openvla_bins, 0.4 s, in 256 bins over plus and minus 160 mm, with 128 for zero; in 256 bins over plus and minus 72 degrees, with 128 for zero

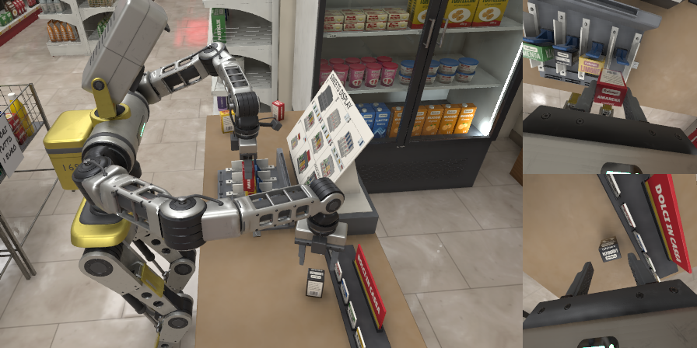R 135 211 912, 1 80 61, 97 14 -19, 62. L -39 -14 1101, 0 79 61, 9 61 -79, 45. Base. Camera 844, -1 -79 -61

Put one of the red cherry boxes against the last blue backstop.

128 128 128 128 128 128 145 131 177 148 128 128 128 89 128 128 128
